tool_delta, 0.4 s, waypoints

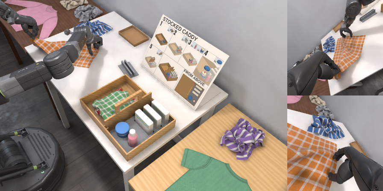R -285 934 1158, 0 100 2, 27 -2 96, 49, tips 15 15 124, 24 79 125, 6 79 125, -10 40 66, -21 39 60. L -581 803 1108, 0 100 0, -78 0 -63, 0, tips 13 -43 124, 22 -42 123, 6 -51 127, -10 -43 56, -22 -42 51. Base. Camera 1805, 1 76 65, 100 -1 0

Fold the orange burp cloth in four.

R500500507500501500499t500500500i500499500m500500500r500500500l500500500 L500500500500500500501t507464479i495512494m498522486r500500500l500500500 B500499500
